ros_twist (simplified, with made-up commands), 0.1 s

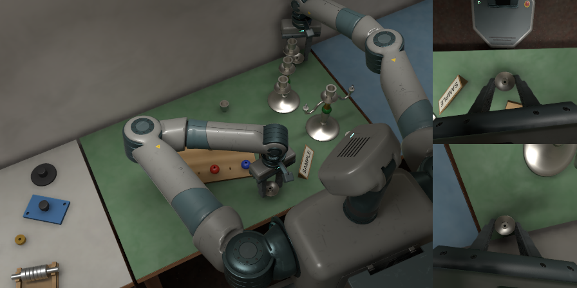R 815 -288 18, 0 0 -100, 34 94 0, 51. L 372 30 18, 0 0 -100, -18 98 0, 51. Base. Camera -280 407 1388, 53 -17 -83, -38 -92 -5

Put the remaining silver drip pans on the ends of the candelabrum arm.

right_twist: {linear: {x: -0.107, y: -0.084, z: 0.137}, angular: {x: 0.00, y: 0.00, z: 0.00}}
right_gripper: {position: 0.041}
left_twist: {linear: {x: 0.030, y: -0.060, z: 0.160}, angular: {x: 0.00, y: 0.00, z: 0.35}}
left_gripper: {position: 0.041}
cmd_vel: {linear: {x: 0.000, y: 0.000}, angular: {z: 0.00}}
